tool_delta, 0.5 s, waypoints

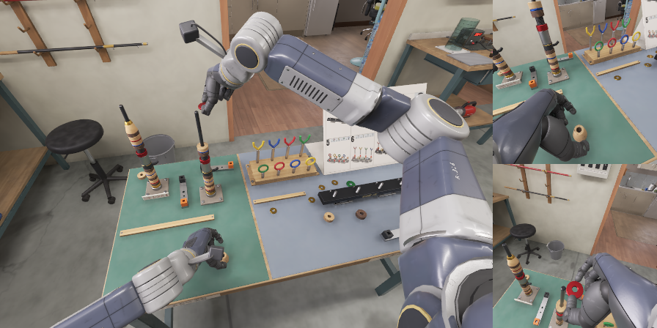R -105 296 491, -46 88 -6, -12 0 99, 16, tips 17 25 107, 17 67 108, 6 45 63, -10 43 56, -22 42 51. L -69 601 260, 46 88 9, 20 -1 -98, 34, tips 15 -13 125, 15 -81 126, 6 -44 74, -10 -40 66, -21 -39 59. Base. Head -12 45. Camera 651, 0 71 70, 100 0 0

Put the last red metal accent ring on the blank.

R517499516500500500485t499506497i501493498m500500500r500499500l500500500 L500500500500500500501t500500500i500500500r500500500l499500500 B500500500
